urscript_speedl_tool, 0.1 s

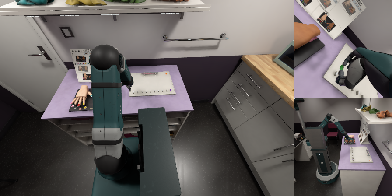R -141 697 654, 6 100 1, -7 -1 100, 9, tips 17 29 107, 18 63 108, 7 44 70. Base. Head -94 52. Camera 781, 0 78 62, 100 0 0

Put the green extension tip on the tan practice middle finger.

speedl(in_tool([0.170, -0.231, -0.012, 0.03, 0.18, -0.08]), a=5)
rq_move(235)
set_thumb([0.000, 0.000, 0.000])
set_index([0.000, 0.000, 0.000])
set_middle([0.000, 0.000, 0.000])
set_base([0.000, 0.000, 0.00])
set_head([0.00, 0.00])
